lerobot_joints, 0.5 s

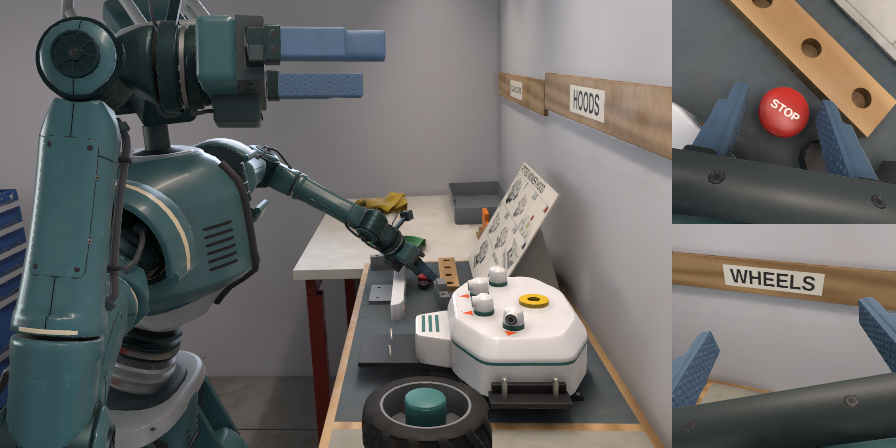R joints 41 68 34 122 -98 84 2, 374 -398 545, 97 22 -7, 23 -94 25, 110. L joints 98 95 -128 100 -148 37 78, 417 614 27, 57 41 -72, 58 -81 0, 54. Torso joints 424. Base. Camera 424 -925 550, -14 96 -24, 99 13 -7
{"right_j1.pos": 41.4, "right_j2.pos": 68.2, "right_j3.pos": 33.8, "right_j4.pos": 122.1, "right_j5.pos": -97.8, "right_j6.pos": 83.8, "right_j7.pos": 2.1, "right_grip.pos": 100, "left_j1.pos": 97.5, "left_j2.pos": 95.4, "left_j3.pos": -127.5, "left_j4.pos": 99.9, "left_j5.pos": -147.9, "left_j6.pos": 36.6, "left_j7.pos": 78.0, "left_grip.pos": 49, "t1.pos": 424.2, "forward.pos": 0.0, "left.pos": 0.0, "turn_left.pos": 0.0}

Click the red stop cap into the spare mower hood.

{"right_j1.pos": 41.4, "right_j2.pos": 68.2, "right_j3.pos": 33.8, "right_j4.pos": 122.1, "right_j5.pos": -97.8, "right_j6.pos": 83.8, "right_j7.pos": 2.1, "right_grip.pos": 100, "left_j1.pos": 97.5, "left_j2.pos": 95.4, "left_j3.pos": -127.5, "left_j4.pos": 99.9, "left_j5.pos": -148.0, "left_j6.pos": 36.6, "left_j7.pos": 78.1, "left_grip.pos": 0, "t1.pos": 424.2, "forward.pos": 0.0, "left.pos": -0.1, "turn_left.pos": 0.0}
